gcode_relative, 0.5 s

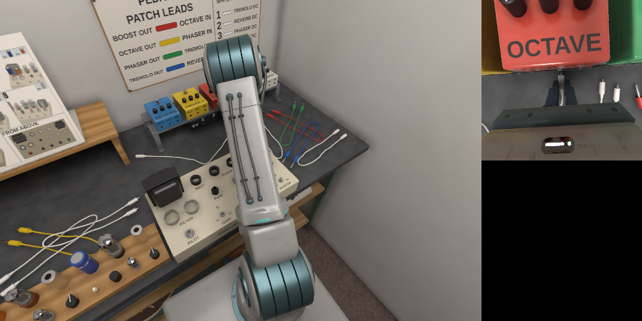R 675 -225 45, 36 3 -93, 7 -100 0, 10. Base. Head -30 50. Camera -9 111 665, 56 -32 -76, -50 -87 0

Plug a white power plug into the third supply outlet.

G91 G1 X13.0 Y0.7 Z0.1 A0.0 B0.0 C0.0 S0.1
